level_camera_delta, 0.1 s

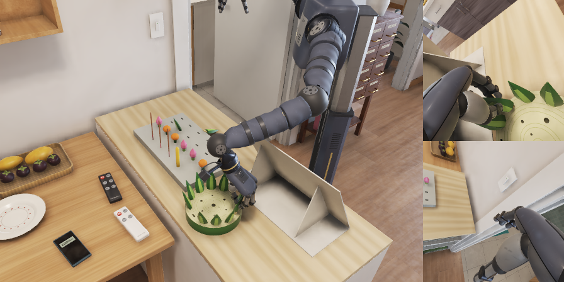R 109 504 1662, 0 100 0, -100 0 6, 96, tips 15 -12 123, 21 106 124, 4 106 125, -13 107 122, -28 104 102. L 104 858 810, -3 98 19, -82 -13 56, 6, tips 16 -36 124, 24 -57 125, 7 -58 125, -10 -41 61, -22 -40 55. Base. Camera 959, 1 60 80, 100 -2 0

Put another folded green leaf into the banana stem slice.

R500500500 L500502500500500500496t500497499i500501500m500501500r500499499l500500500 B500500500
